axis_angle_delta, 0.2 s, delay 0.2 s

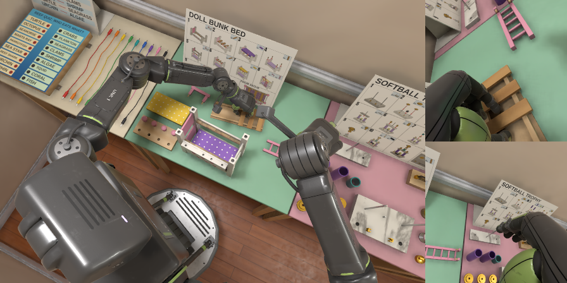R 478 -130 1206, 0 0 -100, 100 0 0, 96, tips 15 -12 123, 21 106 124, 4 106 125, -13 107 122, -28 104 102. L 577 130 791, -1 0 -100, -53 85 0, 15, tips 15 -26 124, 15 -68 126, 6 -44 75, -10 -40 66, -21 -39 60. Base. Camera 191 -137 1829, 20 24 -95, 75 -66 -1

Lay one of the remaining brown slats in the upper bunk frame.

right position: 0.0 0.0 0.0
left position: -0.1 -0.1 -0.8; rotation: -0.67 -0.73 -0.11 0.1; gripper: 1.4; thumb: 0.0 -0.2 0.0; index: 0.0 0.3 0.0; middle: 0.0 0.0 0.0; ring: 0.0 0.0 0.0; little: 0.0 0.0 0.1
base: 0.0 0.0 0.0
